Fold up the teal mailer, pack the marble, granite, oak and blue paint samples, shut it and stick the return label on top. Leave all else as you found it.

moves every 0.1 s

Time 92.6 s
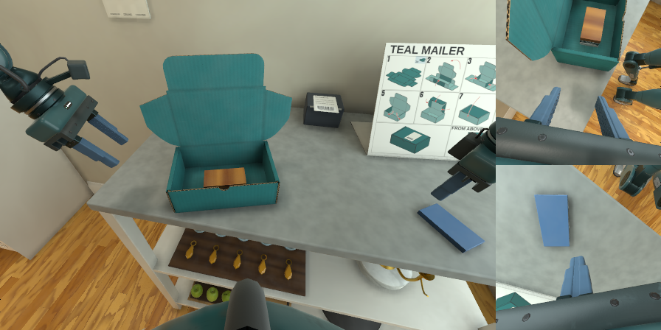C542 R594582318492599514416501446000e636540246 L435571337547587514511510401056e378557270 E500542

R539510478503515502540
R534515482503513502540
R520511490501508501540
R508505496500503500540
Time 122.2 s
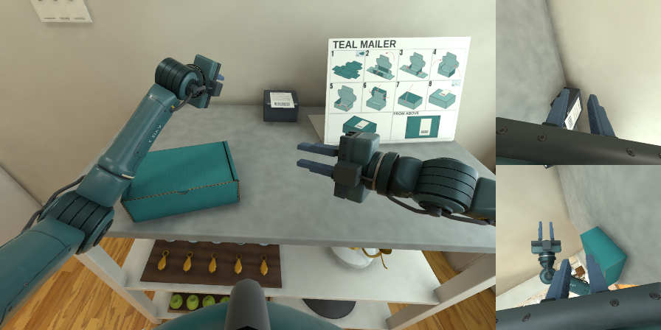C542 R526569335426526562506594467024e630558260 L480561403523539589538412529030e431578301 E500542

B500499497
B500499496
B500499496
B500499495
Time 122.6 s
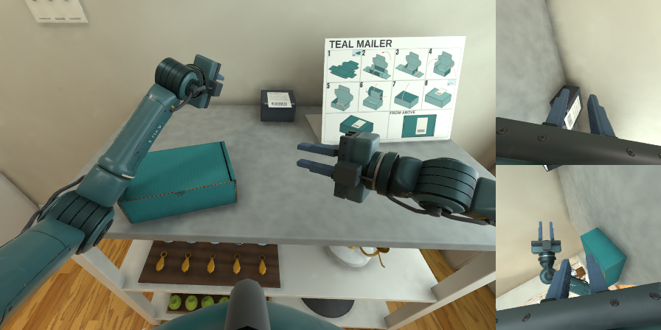C542 R526569335426526562506594467024e630558260 L480561403523539589538412529030e430578301 E500542

B500499495
B500499494
B500499494
B500499493
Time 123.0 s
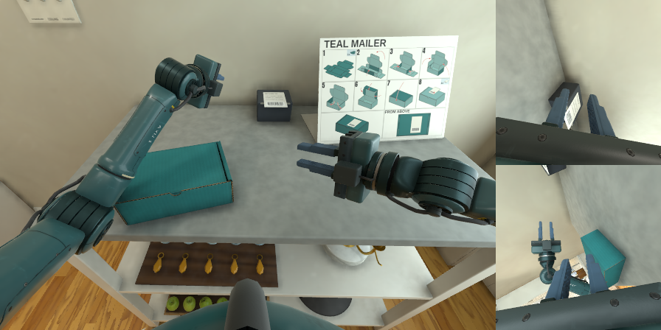C542 R526569335426526562506594467024e630558260 L480561403523539589538412529030e431578301 E500542

B500499493
B500499492
B500498492
B500498492
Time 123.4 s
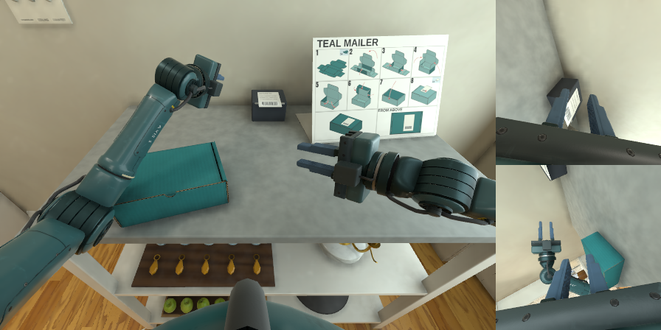C542 R526569335426526562506594467024e630558260 L480561403523539589538412529030e431578301 E500542

B500498492
B500499491
B500499491
B500499491
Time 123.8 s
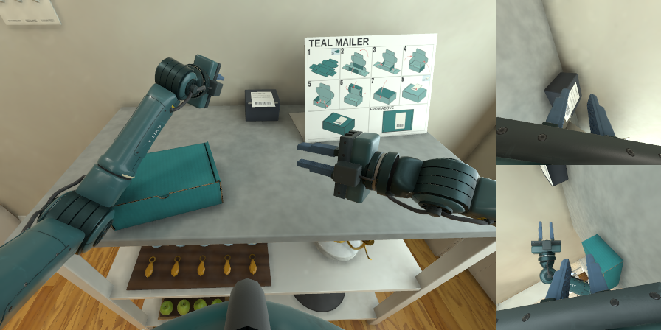C542 R526569335426526562506594467024e630558260 L480561403523539589538412529030e431578301 E500542

B500498491
B500498490
B500498490
B500498490
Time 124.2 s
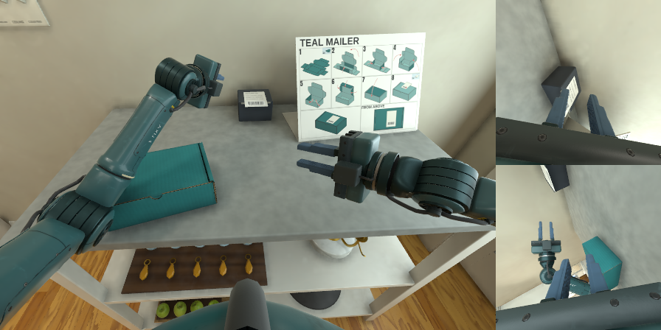C542 R526569335426526562506594467024e630558260 L480561403523539589538412529030e430578301 E500542

B500498491
B500499491
B500499491
B500499491
